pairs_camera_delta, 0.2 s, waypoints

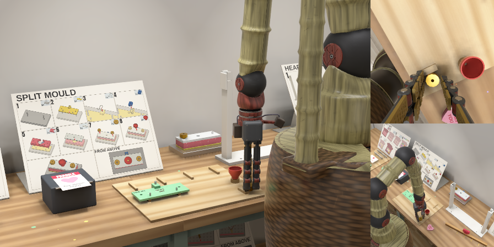R 181 158 1555, 2 97 26, -7 -25 96, 34. Camera 604, -1 -96 -26

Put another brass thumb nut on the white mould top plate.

position x=+1 y=+4 z=+0 rotation rx=+0.1 ry=+0.0 rz=+0.1
